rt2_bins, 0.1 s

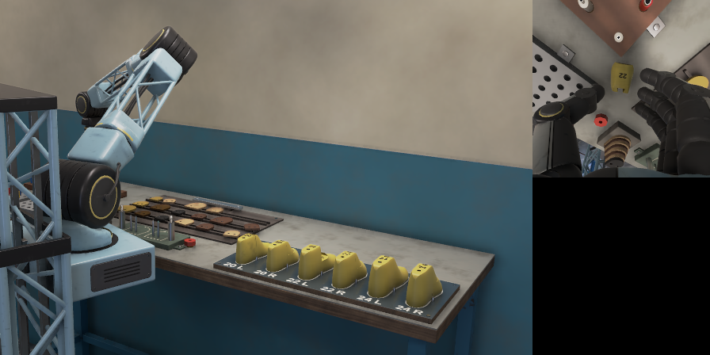R 425 640 68, 1 0 -100, 83 -55 1, 50, tips 0 -37 176, 30 35 178, 0 36 178, -30 35 178. Base. Camera -521 -1236 594, 65 72 -23, 75 -66 3

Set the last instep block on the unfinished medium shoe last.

0 128 128 126 128 128 122 171 128 128 128 128 128 128 128 128 128 128 128 128 128 128 128
